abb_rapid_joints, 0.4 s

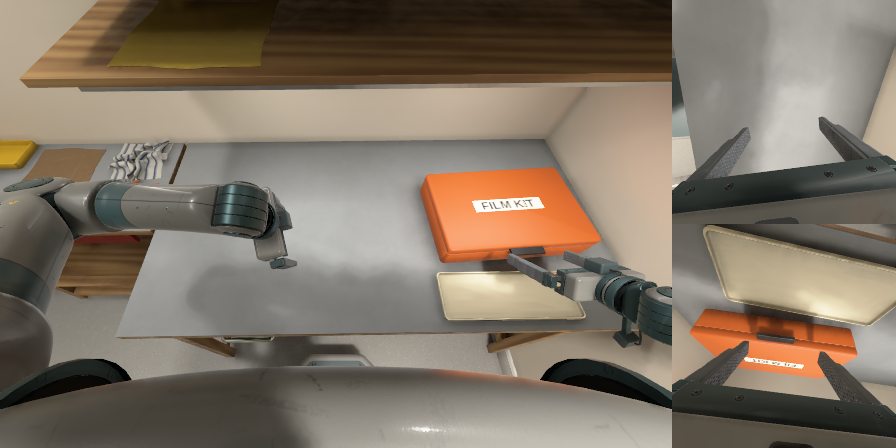R joints 64 98 -117 132 -13 -33 94, 403 -492 933, 70 4 -72, -6 100 0, 128. L joints 59 38 -85 140 41 -98 19, 449 121 959, 35 -7 -93, 91 25 33, 127. Torso joints 831. Base. Head 0 58. Camera 122 -2 1542, 53 0 -85, 0 -100 0
T_ROB_R: MoveAbsJ [63.9,98.2,-116.9,132.4,-12.6,-32.9,94.0], vmax, fine, tool0;
T_ROB_R: g_MoveTo 128.0;
T_ROB_L: MoveAbsJ [58.7,37.7,-84.9,139.9,41.5,-97.6,19.3], vmax, fine, tool0;
T_ROB_L: g_MoveTo 127.0;
Set_torso [831.2];
Set_base [0.0,0.0,0.0];
Set_head [0.0,58.1];

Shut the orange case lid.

T_ROB_R: MoveAbsJ [61.3,100.0,-110.2,136.8,1.4,-34.8,82.4], vmax, fine, tool0;
T_ROB_L: MoveAbsJ [58.7,37.6,-84.9,139.8,41.5,-97.7,19.3], vmax, fine, tool0;
Set_base [0.0,-0.1,0.0];
Set_head [-0.2,58.0];
